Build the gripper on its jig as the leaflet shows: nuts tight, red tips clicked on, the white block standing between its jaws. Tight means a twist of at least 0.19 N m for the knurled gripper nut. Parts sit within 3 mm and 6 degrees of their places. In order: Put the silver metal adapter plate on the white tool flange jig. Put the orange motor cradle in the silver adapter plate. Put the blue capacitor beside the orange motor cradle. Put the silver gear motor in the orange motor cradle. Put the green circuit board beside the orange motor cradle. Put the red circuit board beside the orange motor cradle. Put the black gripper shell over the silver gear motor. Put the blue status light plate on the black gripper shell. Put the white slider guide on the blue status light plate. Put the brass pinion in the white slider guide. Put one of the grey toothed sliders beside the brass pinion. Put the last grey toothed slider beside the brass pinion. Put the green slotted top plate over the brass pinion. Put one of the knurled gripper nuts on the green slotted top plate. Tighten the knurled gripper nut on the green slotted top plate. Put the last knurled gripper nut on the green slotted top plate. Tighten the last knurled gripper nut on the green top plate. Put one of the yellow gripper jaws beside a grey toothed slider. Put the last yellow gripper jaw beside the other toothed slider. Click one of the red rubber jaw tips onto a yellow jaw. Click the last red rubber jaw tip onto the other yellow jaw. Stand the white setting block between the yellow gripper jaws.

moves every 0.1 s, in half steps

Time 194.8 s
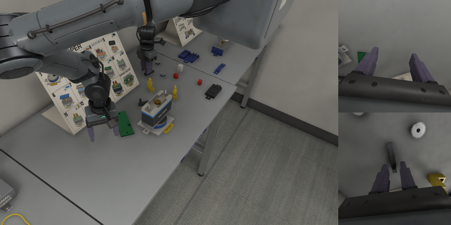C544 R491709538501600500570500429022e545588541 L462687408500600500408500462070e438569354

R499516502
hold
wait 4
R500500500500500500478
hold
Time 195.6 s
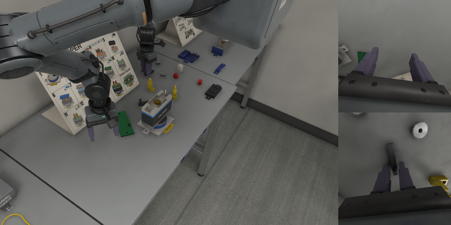C544 R491710538500600500570500429022e544589539 L462687408500600500408500462070e438569354

hold
hold
hold
hold
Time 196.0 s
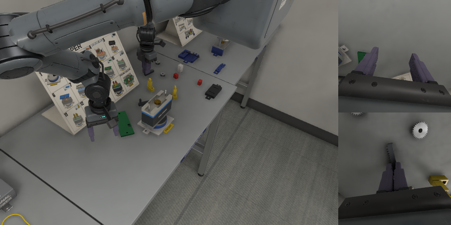C544 R491710538500600500570500429007e545589539 L462687408500600500408500462070e438569354

R501490498
R499474497
R502454485500498500500
R507436462
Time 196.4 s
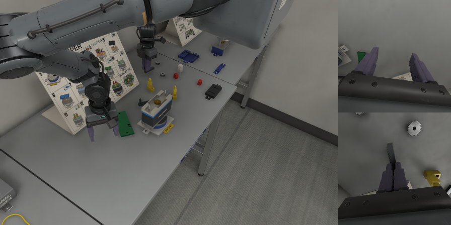C544 R491702535500600500571500429007e547586543 L462687408500600500408500462070e438569354

R515432434500496500500e519470530
R516442409500494500500e508480517
R520454392498492499500e500494504
R523458387498490499500e491502495
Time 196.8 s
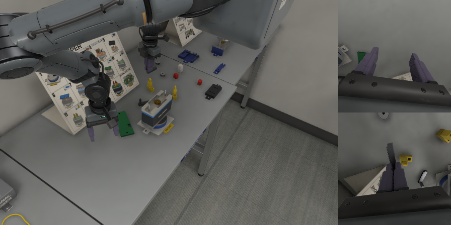C544 R495690514500600500574500433007e550582547 L462687408500600500408500462070e438569354

R522458389500490500500e481504488
R522460389500490500500
R523460387499492497500
R523460387499492497500
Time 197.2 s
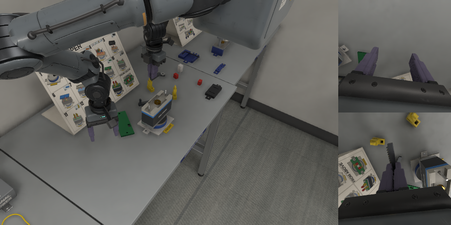C544 R500681490500600500579500438007e545584543 L462687408500600500408500462070e438569354

R520460388500490500500e440498460
R520458388500490500500e413468454
R520460388500492500500e394448439
R521464391500492500500e395446423
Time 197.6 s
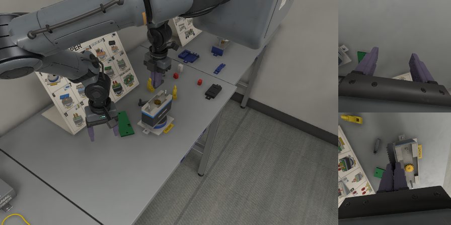C544 R504672465499600500583501444007e527578533 L461687408500600500408500462070e438569354

R522482400499492497500e414462419
R520508418e445490426
R513528445500498500500
R506540471
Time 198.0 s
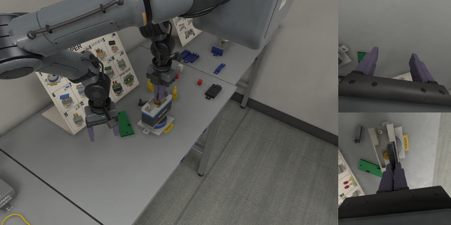C544 R508675449500600500585500447007e514575517 L462686408500600500408500462070e438569354

R502534489
R499516497
hold
hold
hold
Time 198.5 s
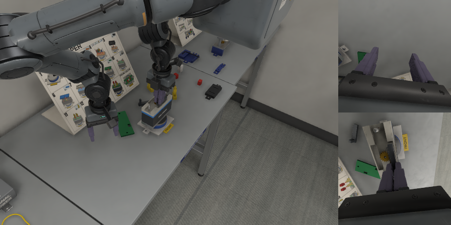C544 R508678448500600500585500447007e514579515 L462687408500600500408500462070e438569354

hold
R499502502
R501506503499500497500
R502510501
R500510500
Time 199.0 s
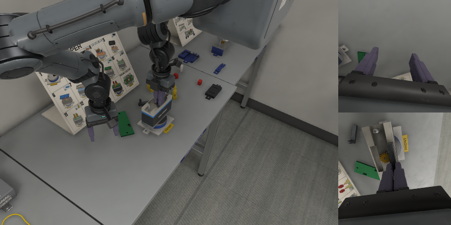C544 R508680449501600500585499447007e515579515 L462687408500600500408500462070e438569354

R500510500
R500510500
R500500500
hold
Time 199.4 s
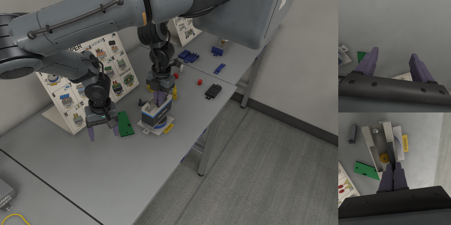C544 R508680449501600500585499447007e515579515 L462687408500600500408500462070e438569354

hold
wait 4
R500496500
R500494500502502501500
R498498499
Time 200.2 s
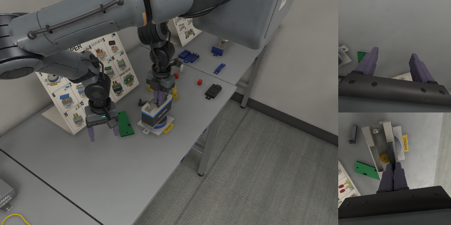C544 R508679449501600500584500446007e515579515 L462687408500600500408500462070e438569354

R498506499500500500500
R500510500
R502510501
R500508500
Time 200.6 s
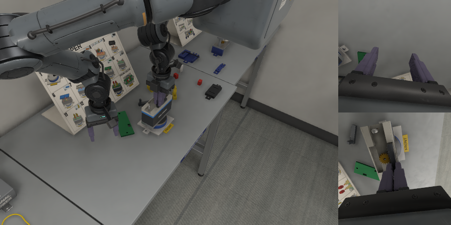C544 R508681449501600500584500446007e515580515 L462687408500600500408500462070e438569354

R500510500
R500510500
R500508500
R500504500
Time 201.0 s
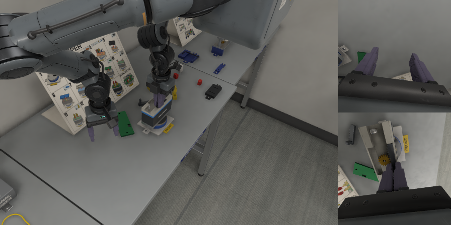C544 R508683449501600500584500446007e516581515 L462687408500600500408500462070e438569354

hold
hold
R500500500
hold
hold
hold
R500500500500500500515
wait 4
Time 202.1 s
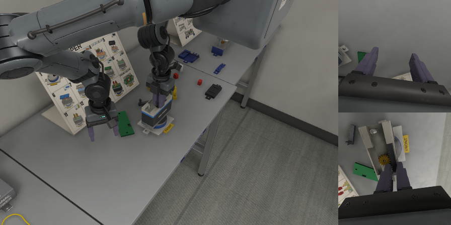C544 R508683449500600500584500446021e516581515 L462687408500600500408500462070e438569354

hold
R500492500
R498472503
R492458514500504500500
